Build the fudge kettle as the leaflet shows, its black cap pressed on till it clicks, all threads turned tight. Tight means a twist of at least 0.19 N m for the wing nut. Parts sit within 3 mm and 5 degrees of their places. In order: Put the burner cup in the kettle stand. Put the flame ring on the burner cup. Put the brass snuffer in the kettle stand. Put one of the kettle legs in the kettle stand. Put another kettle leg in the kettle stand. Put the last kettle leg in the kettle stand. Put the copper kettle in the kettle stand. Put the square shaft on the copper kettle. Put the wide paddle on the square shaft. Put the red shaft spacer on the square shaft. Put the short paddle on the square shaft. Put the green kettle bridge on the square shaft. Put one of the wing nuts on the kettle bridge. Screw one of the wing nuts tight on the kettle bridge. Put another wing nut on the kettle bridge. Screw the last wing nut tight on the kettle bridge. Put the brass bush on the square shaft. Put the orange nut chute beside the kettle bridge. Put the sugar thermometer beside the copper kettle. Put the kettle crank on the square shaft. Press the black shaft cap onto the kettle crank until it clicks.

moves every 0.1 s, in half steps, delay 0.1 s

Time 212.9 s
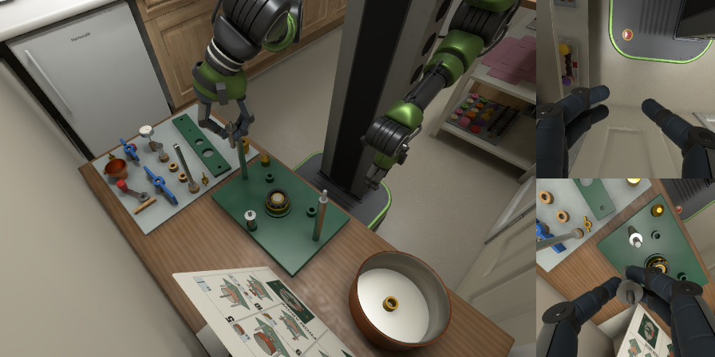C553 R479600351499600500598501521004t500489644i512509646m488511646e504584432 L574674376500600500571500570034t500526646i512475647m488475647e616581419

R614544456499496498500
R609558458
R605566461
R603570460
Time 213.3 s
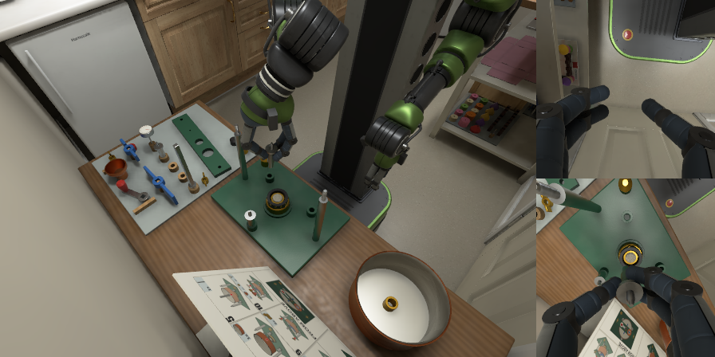C553 R498608343500600500597500523004t500489644i512509646m488511646e510583429 L574674376500600500571500570034t500526646i512475647m488475647e616581419

R598576461499498498500
R591586465
R570590475
R541588486
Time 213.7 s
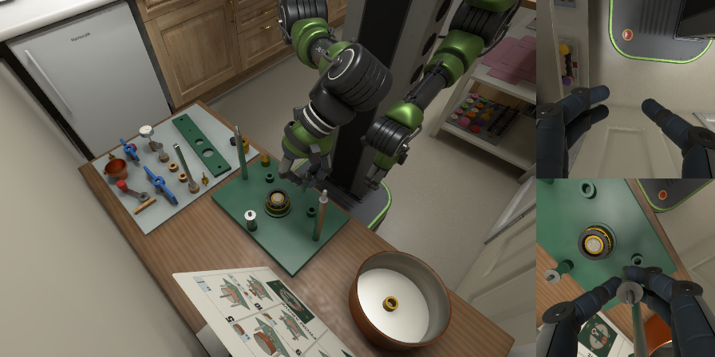C553 R514622336500600500597500524004t500489644i512509646m488511646e516580425 L574674376500600500571500570034t500526646i512475647m488475647e616581419

R517570496
R504540502
hold
hold
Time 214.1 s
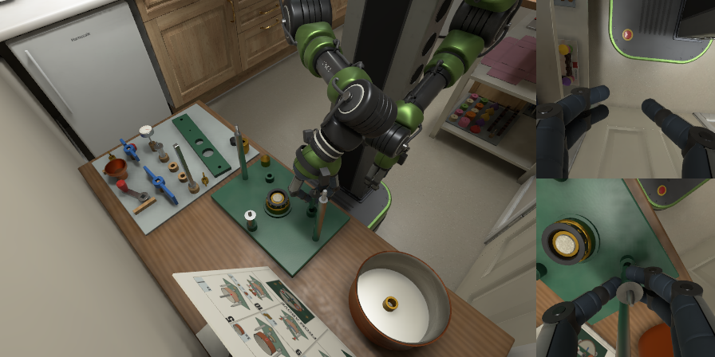C553 R518633335500600500597500524004t500489644i512509646m488511646e518580424 L574674376500600500571500570034t500526646i512475647m488475647e616581419

hold
hold
R498502501500500494500
R497508500502502490500
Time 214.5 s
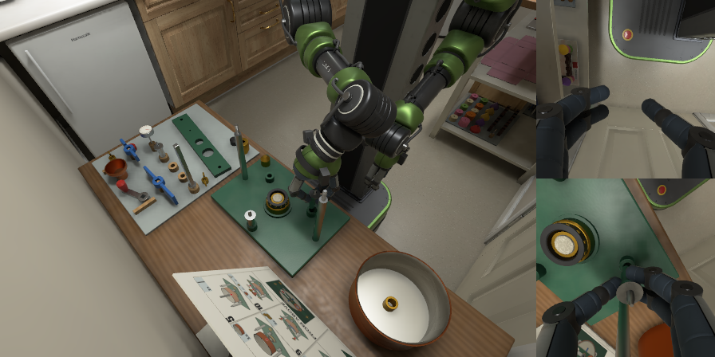C553 R518633335500600500597500524004t500489644i512509646m488511646e518580424 L574674376500600500571500570034t500526646i512475647m488475647e616581419

R497512500502502490500
R498514501
R500516503500500497500
R500516503
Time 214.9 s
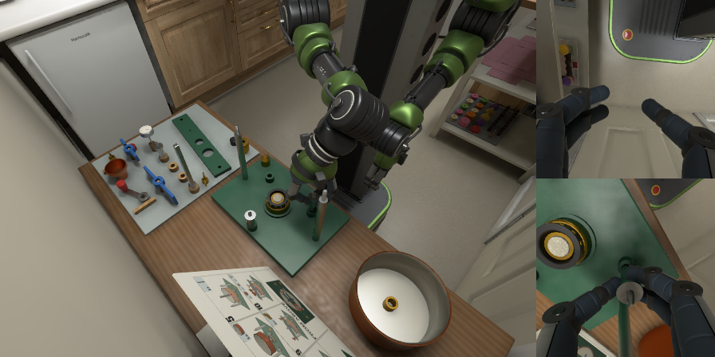C553 R518636335505600501597495523004t500489644i512509646m488511646e517579423 L574674376500600500571500570034t500526646i512475647m488475647e616581419

R500522503
R500524503t500510496m500488495
R500518503
hold
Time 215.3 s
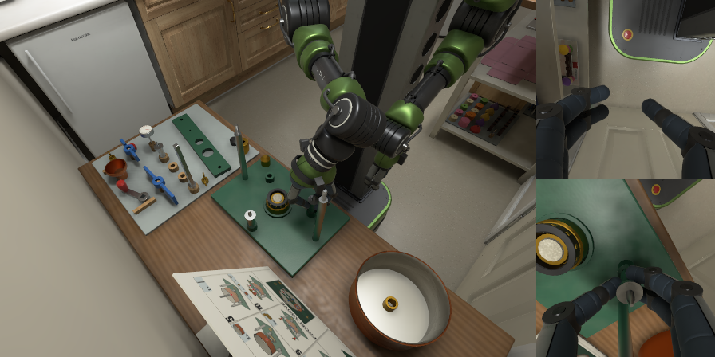C553 R518640335505600501597495523004t500489644i512509646m488511646e517579423 L574674376500600500571500570034t500526646i512475647m488475647e616581419

hold
hold
hold
hold
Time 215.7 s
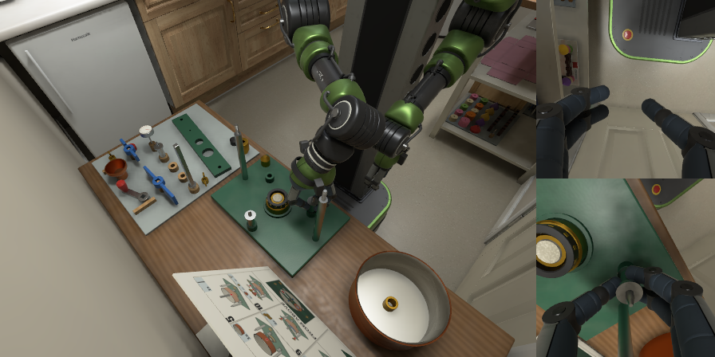C553 R518640335505600501597495523004t500489644i512509646m488510646e517579423 L574674376500600500571500570034t500526646i512475647m488475647e616581419

hold
R500500503
hold
hold
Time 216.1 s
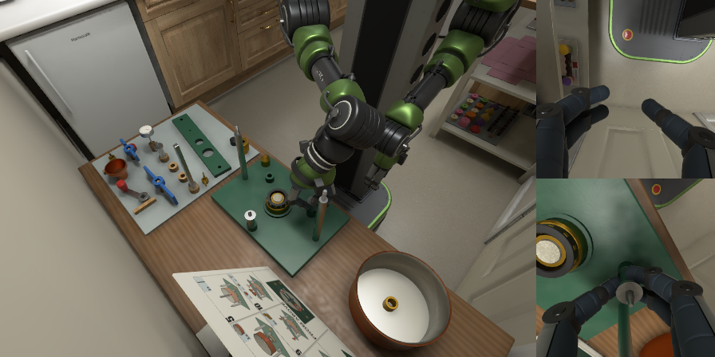C553 R518640335505600501597495523004t500489644i512509646m488510646e517580423 L574674376500600500571500570034t500526646i512475647m488475647e616581419

Rt500505498i500496498m500494497
Rt500499500i500499500m500499500
Rt500498500i500501500m500502500
Rt500498500i500503500m500503500
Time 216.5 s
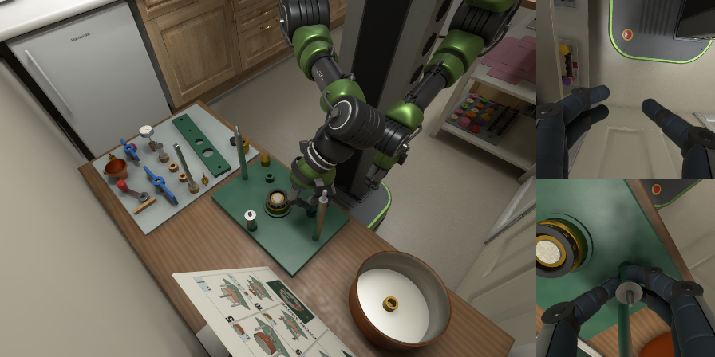C553 R518640335505600501597495523006t500487644i512509646m488511646e517580423 L574674376500600500571500570034t500526646i512475647m488475647e616581419

Rt500497500i500504500m500504500
Rt500492500i500512500m500509500
Rt500488500i500515500m500512500
R498498501t500491501i500511501m500509501
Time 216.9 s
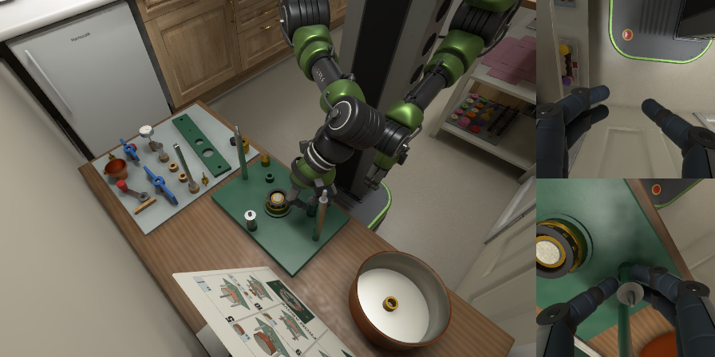C553 R518641335505600501597495523018t500482644i512516646m488517646e517580423 L574674376500600500571500570034t500526646i512475647m488475647e616581419

hold
hold
R500482503
R500452503
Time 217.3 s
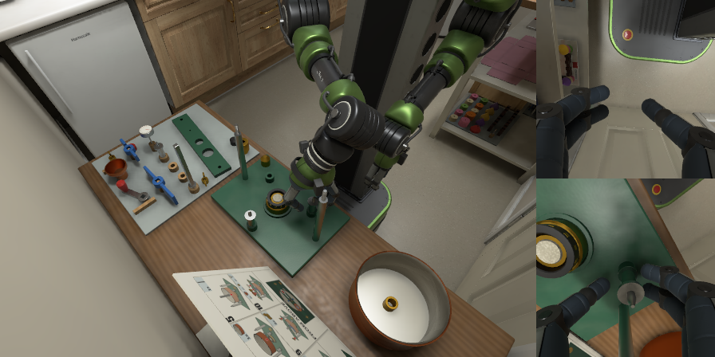C553 R518641335505600501597495523033t500475645i512524647m488524647e517579423 L574674376500600500571500570034t500526646i512475647m488475647e616581419

R497420505
R491396508
R472386516
R447390527500498500500
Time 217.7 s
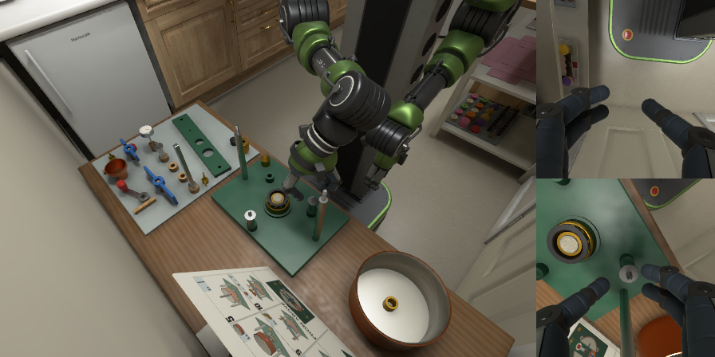C553 R517627335505600501597495523033t500474645i512524647m488524647e517580424 L574674376500600500571500570034t500526646i512475647m488475647e616581419

R421400540501496502500
R404414550
R393422554
R389428555500498503500
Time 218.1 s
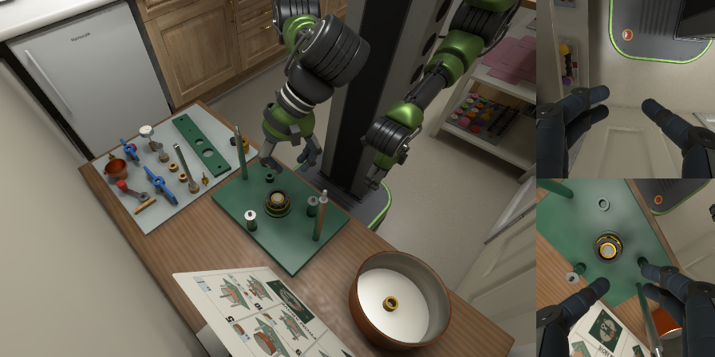C553 R504610342505600501597495525033t500474645i512524647m488524647e513581427 L574674376500600500571500570034t500526646i512475647m488475647e616581419

R387434556
R384442558
R383452560500500503500
R379466561
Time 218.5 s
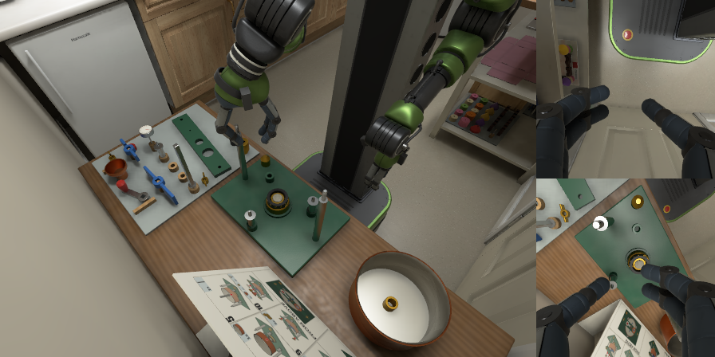C553 R484600351504600500597496526033t500474645i512524647m488524647e506583431 L574674376500600500571500570034t500526646i512475647m488475647e616581419

R376480561500502503500
R374498562
R377516562500502503500
R379532561500502503500
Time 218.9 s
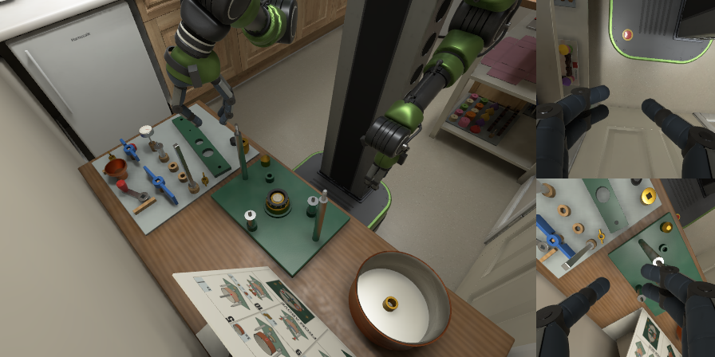C553 R463597361503600500597497525033t500474645i512524647m488524647e500585435 L574674376500600500571500570034t500526646i512475647m488475647e616581419

R383546560500502503500
R387560556500504503500
R392568555498502504500
R393574554498502504500
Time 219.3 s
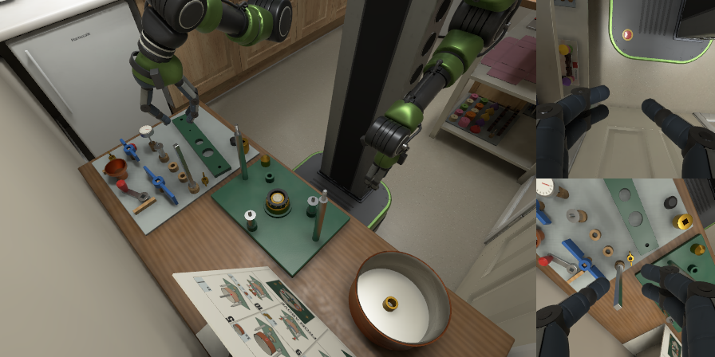C553 R443605371503600500597497524033t500474645i512524647m488524647e496587442 L574674377500600500571500570034t500526646i512475647m488475647e616581419

R396576554
R398578552500500503500
R411578546
R433578533
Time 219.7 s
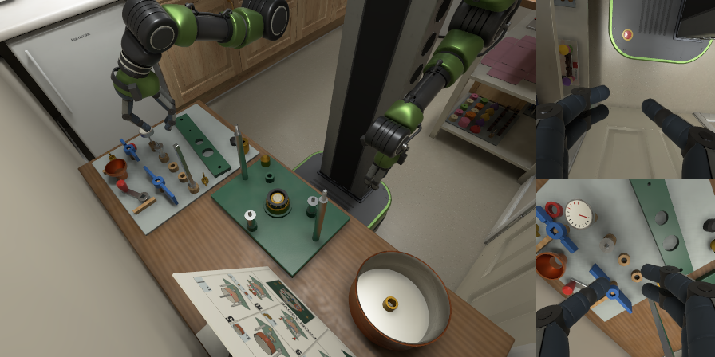C553 R425618380502600500597498523033t500474645i512524647m488524647e493588448 L574674377500600500571500570034t500526646i512475647m488475647e616581419

R460562521500500503500
R482538510
hold
hold
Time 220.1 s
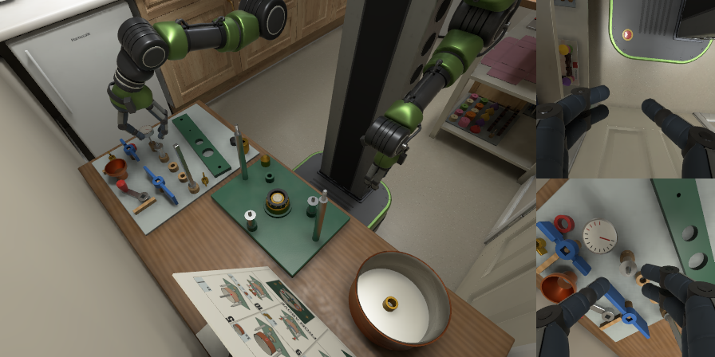C553 R417628383501600500597499524033t500474645i512524647m488524647e492588450 L573674377500600500571500570034t500526646i512475647m488475647e616581419

hold
hold
hold
hold
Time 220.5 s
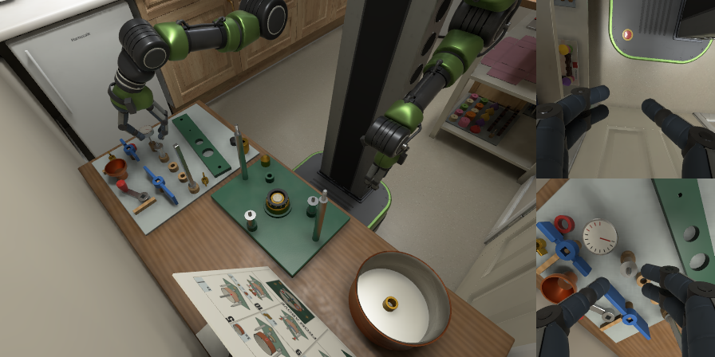C553 R417629383500600500597500524033t500475645i512524647m488524647e492588450 L574674377500600500571500570034t500526646i512475647m488475647e616581419

R503496500
hold
hold
hold
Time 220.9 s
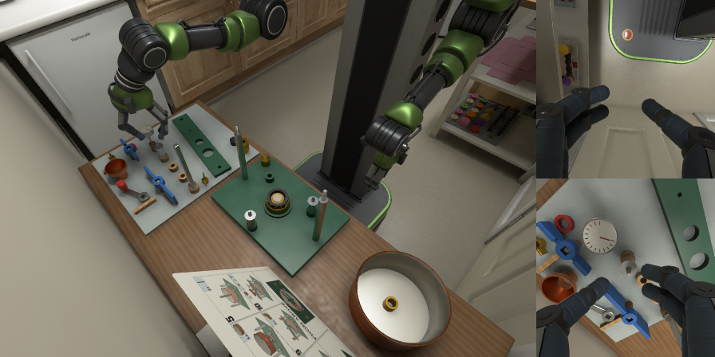C553 R417628383500600500597500523033t500475645i512524647m488524647e492588450 L573674377500600500571500570034t500526646i512475647m488475647e616581419

R503518500500500503500
R504538499
R506560500
R503566500
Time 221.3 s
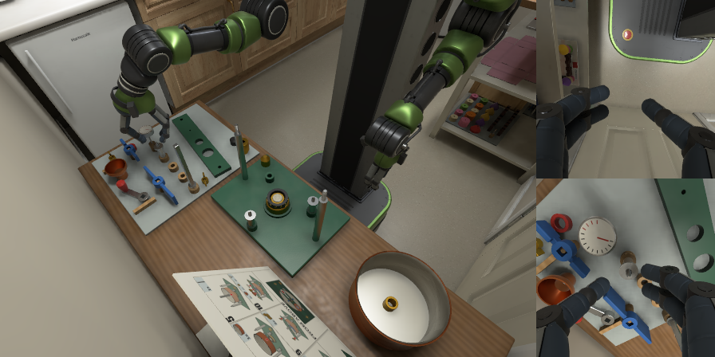C553 R418632383500600500597501523033t500474645i512524647m488524647e493588450 L573674377500600500571500570034t500526646i512475647m488475647e616581419

R501558502
R501544502
R501526502
hold
